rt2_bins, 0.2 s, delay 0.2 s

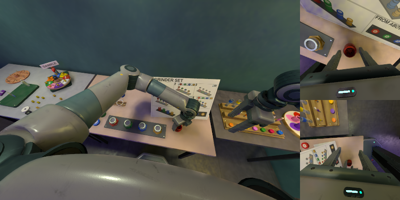R 383 -352 1052, 0 0 -100, -98 21 0, 74. L 404 -142 841, 0 0 -100, 59 -81 0, 74. Base. Head 10 55. Camera 126 9 1517, 56 10 -82, 17 -98 0

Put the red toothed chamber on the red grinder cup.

0 128 128 128 128 128 128 107 128 128 126 128 128 128 107 128 128 128 128 128
